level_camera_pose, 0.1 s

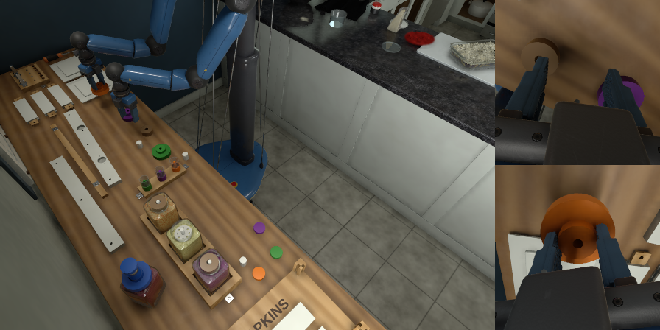R -710 931 1230, -2 100 0, -45 -1 -89, 40. L -519 955 1031, -3 100 -6, -90 0 44, 62. Base. Camera 1913, 1 78 62, 100 -1 0
R322733557498600500455499411040 L370739508497600494410500544062 B500500500

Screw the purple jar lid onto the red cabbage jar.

R322733558498600500455499411026 L364742521498600497410500543062
